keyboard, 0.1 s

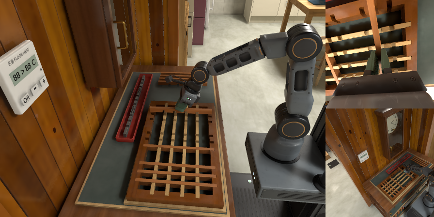R 55 617 819, -42 91 6, 11 -1 99, 11. Camera 1488, -2 61 80, 100 3 0

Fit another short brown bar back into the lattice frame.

> a2 r1 s23 x11
